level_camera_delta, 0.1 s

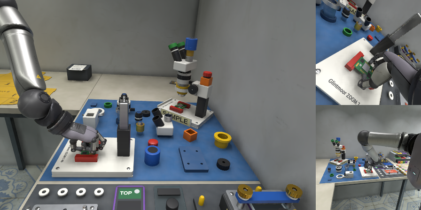R -173 386 490, 2 99 15, 99 -4 11, 21, tips 14 16 90, 14 62 92, 5 37 56, -8 35 50. Base. Camera 413, 3 42 91, 100 -7 0

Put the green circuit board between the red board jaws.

R500503500499500501501t500499500i500501500m500500500r500500501 B500500500
